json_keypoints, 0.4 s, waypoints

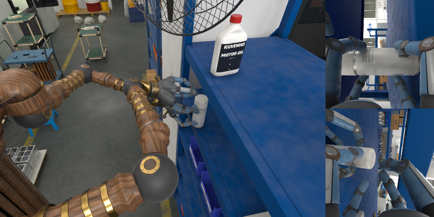R 745 309 215, 94 13 -31, 31 -68 66, 53, tips 0 -61 179, 15 -3 179, -3 12 177, -59 3 178. L 789 324 79, 81 -59 1, -41 -57 -71, 91, tips 0 56 177, 54 2 178, -2 -54 178, -54 -1 178. Camera 506 -382 746, 11 75 -65, 99 -15 -1
{"right": {"points": [632.0, 292.6, 252.1, 733.7, 333.9, 191.2, 756.5, 283.5, 239.6], "thumb": [0.0, -60.8, 178.7], "index": [15.2, -2.6, 178.6], "middle": [-3.1, 12.3, 177.1], "ring": [-59.4, 3.0, 178.3]}, "left": {"points": [691.5, 394.5, 78.1, 765.7, 292.0, 39.5, 811.4, 355.7, 118.2], "thumb": [0.0, 56.2, 177.4], "index": [54.0, 1.5, 177.8], "middle": [-1.8, -54.4, 178.1], "ring": [-54.4, -1.2, 177.8]}}

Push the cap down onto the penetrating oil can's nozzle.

{"right": {"points": [577.9, 244.1, 274.8, 671.3, 303.2, 195.5, 710.7, 215.5, 279.9], "thumb": [0.0, -71.8, 178.8], "index": [57.4, -0.1, 178.6], "middle": [-0.3, 57.1, 178.7], "ring": [-71.9, 0.2, 178.5]}, "left": {"points": [701.4, 394.4, 85.7, 778.6, 296.3, 52.4, 818.2, 351.2, 120.3], "thumb": [0.0, 46.9, 175.6], "index": [41.9, -10.2, 174.7], "middle": [10.0, -41.9, 174.7], "ring": [-41.5, 10.0, 173.7]}}
